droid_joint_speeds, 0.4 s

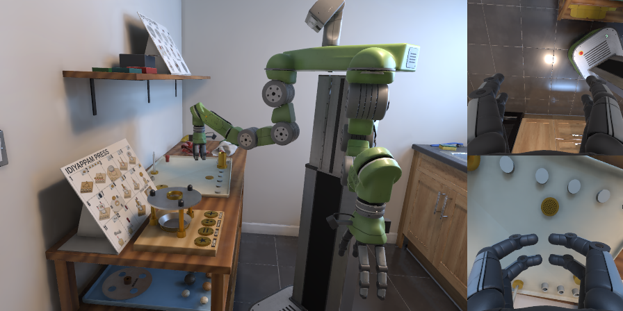R joints 64 -15 77 53 114 155 -21, 259 -570 956, -1 0 -100, 33 94 0, 14, tips 19 -17 130, 18 13 130, -18 13 130, -18 -13 130. L joints 37 -35 85 65 65 -154 80, 358 409 950, 0 0 -100, -61 -79 0, 126, tips 18 74 147, 18 -74 146, -18 -74 147, -18 74 147. Torso joints 735. Base. Camera 949 712 1378, -56 -79 -26, -82 57 4

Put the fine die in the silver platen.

[0.01, -0.06, 0.05, 0.02, -0.04, 0.04, 0.03, 0.79, 0.000, -0.016, 0.000, 0.000, 0.025, -0.001, 0.000, 0.024, -0.002, 0.000, -0.027, 0.000, 0.00, 0.00, 0.00, 0.00, 0.00, 0.00, 0.00, 0.00, 0.000, 0.000, 0.000, 0.000, 0.000, 0.000, 0.000, 0.000, 0.000, 0.000, 0.000, 0.000, 0.000, 0.000, 0.000, 0.000]
